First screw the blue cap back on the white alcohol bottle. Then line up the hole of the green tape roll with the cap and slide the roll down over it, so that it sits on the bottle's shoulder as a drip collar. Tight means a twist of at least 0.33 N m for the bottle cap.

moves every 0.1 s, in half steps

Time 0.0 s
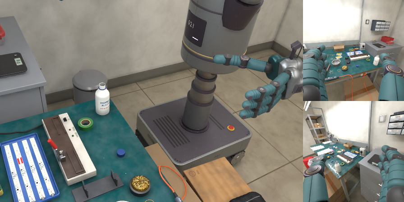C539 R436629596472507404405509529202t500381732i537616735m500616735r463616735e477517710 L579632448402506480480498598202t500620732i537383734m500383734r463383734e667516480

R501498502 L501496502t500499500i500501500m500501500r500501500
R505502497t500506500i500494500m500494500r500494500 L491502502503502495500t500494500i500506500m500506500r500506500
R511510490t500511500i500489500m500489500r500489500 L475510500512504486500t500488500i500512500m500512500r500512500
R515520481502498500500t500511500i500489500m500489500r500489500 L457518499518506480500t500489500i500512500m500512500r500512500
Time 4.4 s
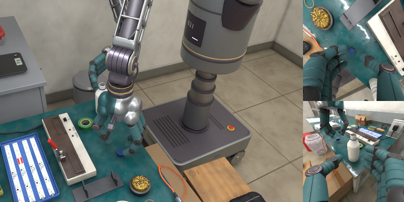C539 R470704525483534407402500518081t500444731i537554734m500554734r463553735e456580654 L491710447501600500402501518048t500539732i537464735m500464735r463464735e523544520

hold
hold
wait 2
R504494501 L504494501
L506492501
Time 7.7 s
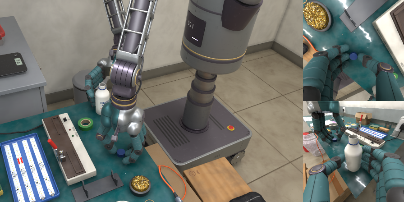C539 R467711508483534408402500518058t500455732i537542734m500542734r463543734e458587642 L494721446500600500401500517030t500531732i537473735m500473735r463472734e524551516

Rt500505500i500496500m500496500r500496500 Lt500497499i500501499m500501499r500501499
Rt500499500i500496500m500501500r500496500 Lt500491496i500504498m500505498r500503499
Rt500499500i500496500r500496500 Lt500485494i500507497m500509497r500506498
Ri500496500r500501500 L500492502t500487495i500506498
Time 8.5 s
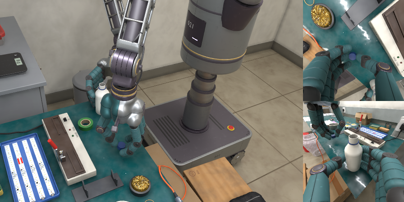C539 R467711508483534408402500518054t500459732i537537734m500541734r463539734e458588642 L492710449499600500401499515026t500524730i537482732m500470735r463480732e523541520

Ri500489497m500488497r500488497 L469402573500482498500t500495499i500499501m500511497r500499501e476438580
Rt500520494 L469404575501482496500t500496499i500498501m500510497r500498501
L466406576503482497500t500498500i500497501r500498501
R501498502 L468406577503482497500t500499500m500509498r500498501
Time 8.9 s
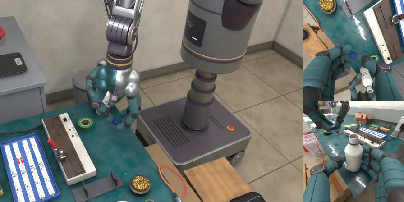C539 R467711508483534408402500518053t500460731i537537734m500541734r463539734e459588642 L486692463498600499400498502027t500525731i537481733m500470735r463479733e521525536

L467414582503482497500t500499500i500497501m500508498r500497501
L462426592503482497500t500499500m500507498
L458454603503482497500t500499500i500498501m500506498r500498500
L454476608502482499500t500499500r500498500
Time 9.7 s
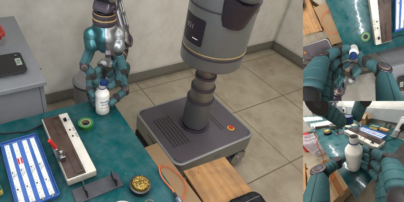C539 R467711508483534408402500518053t500460731i537537734m500541734r463539734e459588642 L471678501500600499403499477028t500529732i537477734m500473735r463475734e517515571

L486502540t500494498i500501499m500506498r500501499
R502498500 Lt500493498i500502499m500507498r500502499
L502498499502500500500r500502500
hold
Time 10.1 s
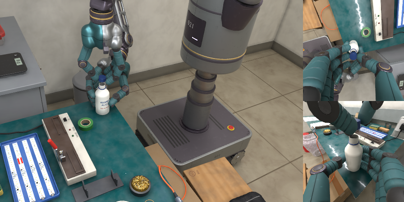C539 R467711508483534408402500518053t500460731i537537734m500541734r463539734e458588642 L469678506500600499403500475027t500528732i537479733m500473735r463476733e517516575

L502496500
Lt500495498
Lt500496499m500506498
L502498500r500499500
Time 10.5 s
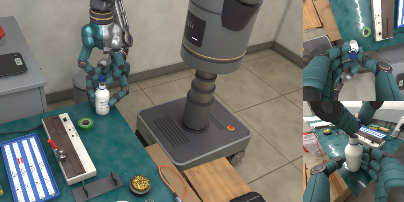C539 R467711508483534408402500518053t500460731i537537734m500541734r463539734e459588642 L468678506500600500403500475027t500527732i537479733m500473735r463477734e517516574

L502506500t500497499i500499500
L501516502i500499501
L501520502
L502516500
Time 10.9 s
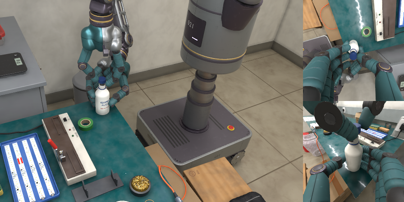C539 R467711508483534408402500518053t500460731i537537734m500541734r463539734e458588642 L468681506500600500403501475027t500528732i537478734m500473735r463476734e516518574

L502512499500500502500
L502510500
L504512501
L502510500t500497499
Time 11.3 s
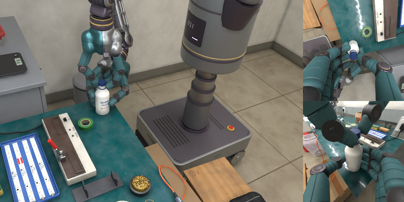C539 R467711508483534408402500518053t500460731i537537734m500541734r463539734e458588642 L468684506500600500403500475027t500528732i537478734m500473735r463476734e515520573

L502510500
L502506500
hold
L502500500
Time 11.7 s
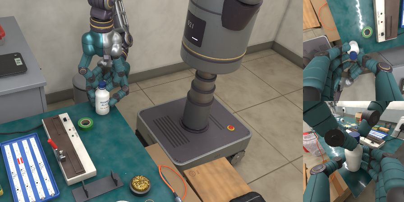C539 R467711508483534408402500518053t500460731i537537734m500541734r463539734e458588642 L468686506500600500403500475027t500528732i537478734m500473735r463476734e515521572

hold
Lt500496499
hold
L502500500500524500500t500492498i500503499m500508498r500502500
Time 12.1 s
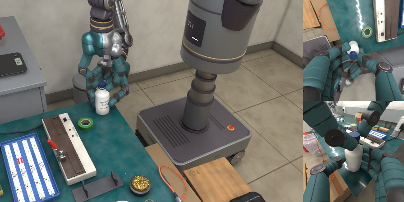C539 R467711508483534408402500518053t500460731i537537734m500541734r463539734e458588642 L468686506500600500403500475027t500528732i537478734m500473735r463476734e515521572

L502500500500566500500t500487496i500505498m500511497r500505499
L502500499500600500500t500486495i500505498
L504500499500614500500i500504499m500512497r500504499
L504500501500614500500t500489497m500512497
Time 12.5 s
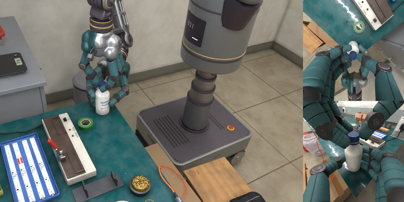C539 R467711508482534408402499518053t500459731i537536734m500541734r463539734e459588642 L468686506500600500405500533025t500526731i537483732m500472735r463481733e517517564

L504500499500614500500t500491497i500501500m500511497r500500499
L504500499500612500500t500492497i500499500r500499500
L505500497500612498500t500493498i500498501m500510497r500498501
L507502498502612499500t500494498r500498501
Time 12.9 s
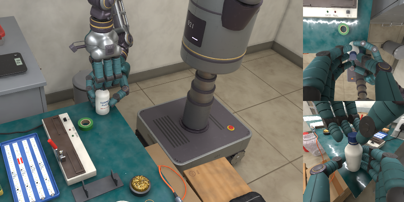C539 R467711508482534408402499518053t500460731i537537734m500541734r463539734e458588641 L468687507500600499457501590026t500526732i537483732m500472735r463480733e522512554

L505502497502614499500i500498501
L505502497502612500500t500494498r500499500
L505500497500612500500e516504444
L505502497500612500500
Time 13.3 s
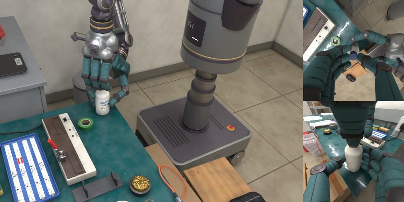C539 R467711508482534408402499519053t500460731i537537734m500541734r463539734e459587641 L468687507500600500535500594026t500527732i537481733m500473735r463479733e526510543

L503502497500612498500t500493498
L505502495500612498500
L503502495500612498500t500492498
L503502497500612500500
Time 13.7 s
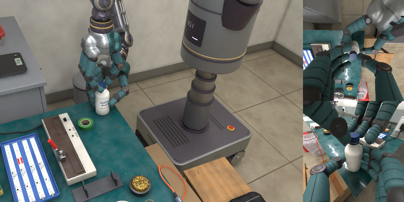C539 R467711508482535408402500519053t500460731i537537734m500541734r463539734e459587641 L468687507500600499591500541026t500527732i537481733m500473735r463479733e531510533

L503504497500612500500
L503504497500614500500
L503504497500614498500
L503504497500588500500
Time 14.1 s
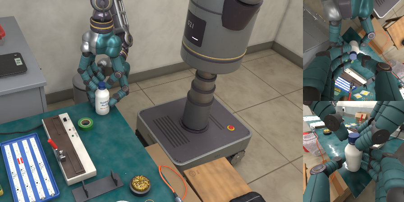C539 R467711508482535408402500519053t500460731i537537734m500541734r463539734e459587641 L468687507500600499593499463026t500527732i537481733m500473735r463479733e536511522

L502502499502546500500t500494498m500509498
L502502499
Rt500519495i500489497
hold
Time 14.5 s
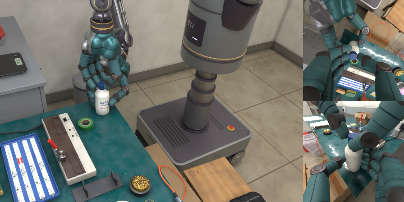C539 R467711508482534408402500519053t500460731i537537734m500541734r463539734e459587642 L468687506500600500583500444026t500527732i537481733m500472735r463479733e538512519

Lt500496499m500507498
Lt500499500m500502500
Lt500501500m500499500
Lt500501500i500498500m500499500r500498500
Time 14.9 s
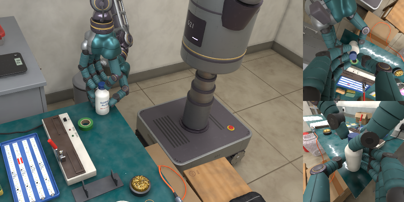C539 R467711508483534408402500519053t500459731i537537734m500541734r463539734e458587642 L468687506500600500583500445028t500528732i537481733m500472735r463479733e538512518

Lt500502500i500497500m500498500r500497500
Lt500503500i500496500m500498500r500496500
Lt500506499i500492500m500495499r500494500
Lt500505500i500491501r500493501
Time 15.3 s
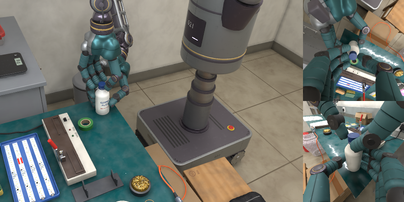C539 R467711508483534408402500518053t500459731i537537734m500541734r463539734e458587642 L468688506500600500583500445034t500531732i537477733m500469735r463475733e537512518

Li500492501m500498500
Lm500501500r500496501
hold
L505498505
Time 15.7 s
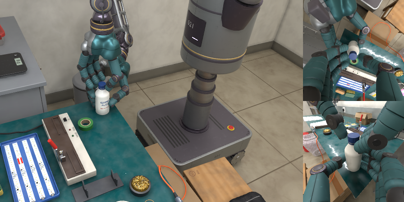C539 R467711508483534408402500518053t500459731i537537734m500541734r463539734e458588642 L468688506500600500583500445038t500534732i537469734m500467735r463469734e537512518

L508500510
L511502515
L511502515
L509502513
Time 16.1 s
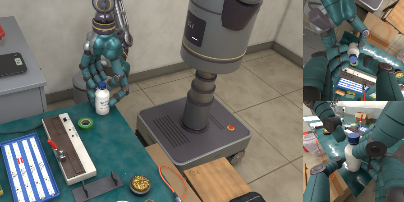C539 R467711508483534408402500518053t500459731i537537734m500541734r463539734e458588642 L470688509500600500583500445038t500534732i537469734m500468735r463469734e537512520

L508500510
hold
hold
hold
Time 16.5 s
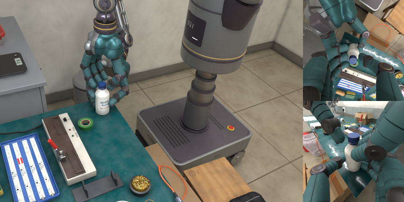C539 R467711508483534408402500518053t500459731i537537734m500541734r463539734e458588642 L471689510500600500583500445038t500534732i537469734m500468735r463469734e537511520

L501496502t500497500i500502500m500503500r500502500
L503494505t500495500i500504500m500505500r500504500
Lt500495500m500505500
Lt500495500i500504500m500505500r500504500
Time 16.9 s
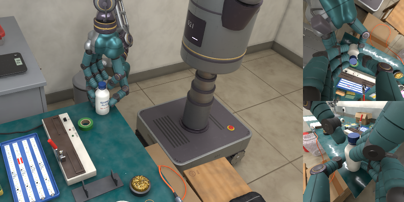C539 R467711508483534408402500518053t500459731i537537734m500541734r463539734e458588642 L471688510500600500584500445029t500529732i537473734m500472734r463472734e537511520

Lt500495500i500504500m500505500r500504500
Lt500495500i500504500m500505500r500504500
Lt500495500i500504500m500505500r500504500
Lt500495500i500504500m500505500r500504500
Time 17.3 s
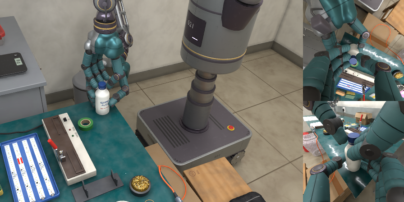C539 R467711508483534408402500518053t500459731i537536734m500541734r463539734e458588642 L471688510500600500583500445018t500524732i537477734m500478735r463477734e537511520

Lt500495500i500504500m500505500r500504500
Lt500499500i500504501m500500499r500504501
Li500504500m500500499r500504500
L502496500500502500500t500501499i500505500r500500499
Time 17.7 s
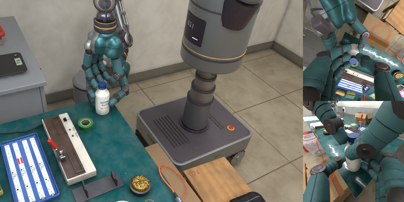C539 R467711508483534408402500518053t500459731i537536734m500541734r463539734e459588642 L471688510500600500583500445017t500523732i537482735m500478734r463480735e537511520

L502496499500516500500i500506500r500499500
L505498497500530500500r500499500
R502498500 L507498496500538500500i500505500
L507498496500540500500i500501500
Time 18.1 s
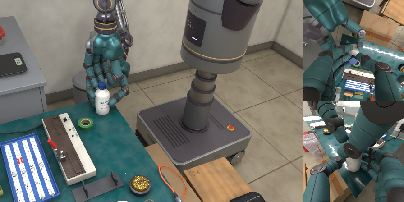C539 R467711508483534408402500518053t500459731i537536734m500540734r463539734e459587642 L471688509500600500570500429018t500524732i537488735m500477734r463479735e538511518

L505496497500540500500t500493498i500503499m500504499r500504499
L505496497500540500500t500485494i500506497m500508497r500508497
L505496495500538500500t500480492i500509496m500511497r500511496
L505496495500538500500m500510496
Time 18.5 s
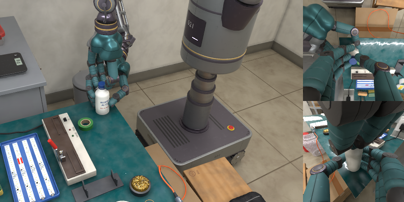C539 R467711508482534408402500519053t500459731i537536734m500540734r463539734e458587642 L472689509500600500548500412012t500519730i537494732m500479734r463480734e541512514

L505496495500538500500i500505498m500511496r500512496
L503496497500540500500
L503496495500540500500
L503496495500538500500
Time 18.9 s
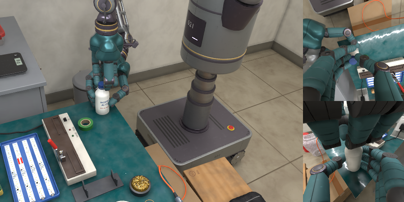C539 R467711508482534408402500519053t500459731i537536734m500540734r463539734e458588642 L472689507500600500521500402011t500519730i537497730m500479734r463481734e543514510

L503496495500538500500
L503496497500538500500
L503496497498540500500
L501496496498538500500
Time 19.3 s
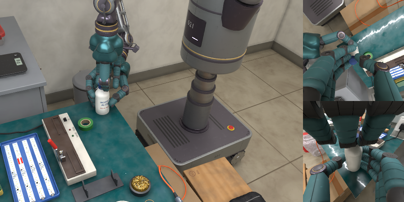C539 R467711508482534408402500519053t500459732i537536734m500540734r463538734e458588642 L473689506500600500495500400010t500518730i537497730m500480734r463481734e545516506

L502496499500526500500
hold
hold
L502496500
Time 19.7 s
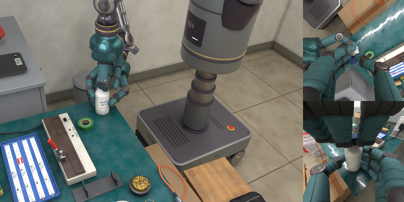C539 R467711508482534408402500520053t500459732i537536734m500540734r463538734e459588642 L473689506500600500488500401010t500518730i537497730m500480734r463481734e546516504

hold
L502496500498508500500
L502496499498518500500
L500496498498528500500
